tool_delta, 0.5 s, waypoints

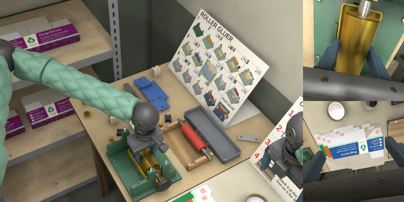R 335 800 476, 0 100 0, 49 0 -87, 110. L -8 1039 723, 0 100 0, -87 0 -49, 49. Base. Camera 1103, 1 73 69, 100 -1 0

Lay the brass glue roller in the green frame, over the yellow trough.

R500500500 L500499506500500500490 B500500500
